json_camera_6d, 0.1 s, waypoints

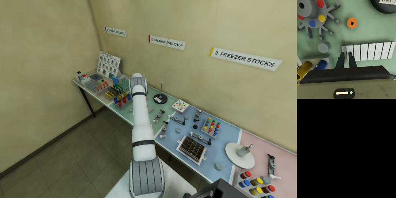R -102 -2 1117, 0 74 67, 78 42 -47, 12. Base. Camera 1580, 0 -74 -67
{"arm": {"position": [-0.102, -0.002, 1.117], "rotation": [0.624, -0.522, 0.581, 0.782, 0.416, -0.465], "gripper": 0.012}, "base": [0.000, 0.000, 0.000]}

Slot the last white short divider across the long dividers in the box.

{"arm": {"position": [-0.102, 0.006, 1.124], "rotation": [0.629, -0.520, 0.579, 0.778, 0.418, -0.470], "gripper": 0.012}, "base": [0.000, 0.000, 0.000]}
